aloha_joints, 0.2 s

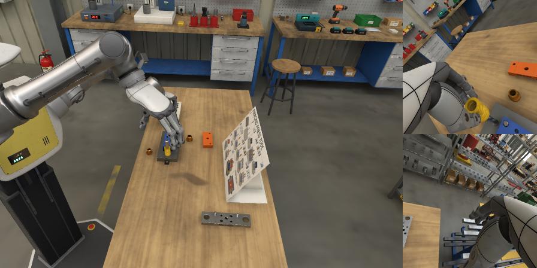R joints 120 23 -68 50 -100 92 -127, 658 129 573, 0 0 -100, 100 0 0, 104, tips 9 -10 133, 25 112 135, 7 113 135, -11 113 131. L joints -47 70 32 136 39 -100 108, 275 657 192, 1 0 -100, -2 -100 0, 23, tips 15 -30 134, 26 -70 136, 7 -69 135, -11 -47 60. Torso joints 835. Base. Camera 1037 -303 1031, -39 67 -63, 85 53 3
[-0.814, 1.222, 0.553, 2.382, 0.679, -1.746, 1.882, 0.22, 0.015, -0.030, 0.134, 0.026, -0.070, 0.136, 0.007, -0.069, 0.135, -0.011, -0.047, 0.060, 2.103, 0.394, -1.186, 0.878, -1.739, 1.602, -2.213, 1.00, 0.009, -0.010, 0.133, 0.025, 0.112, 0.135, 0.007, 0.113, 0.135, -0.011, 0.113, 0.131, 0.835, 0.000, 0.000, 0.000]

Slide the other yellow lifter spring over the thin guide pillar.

[-0.829, 1.218, 0.547, 2.369, 0.668, -1.748, 1.901, 0.08, 0.016, -0.046, 0.130, 0.024, -0.060, 0.134, 0.007, -0.065, 0.133, -0.011, -0.046, 0.060, 2.104, 0.393, -1.186, 0.874, -1.739, 1.603, -2.216, 1.00, 0.009, -0.010, 0.133, 0.025, 0.112, 0.135, 0.007, 0.113, 0.135, -0.011, 0.113, 0.131, 0.834, 0.000, 0.000, 0.000]
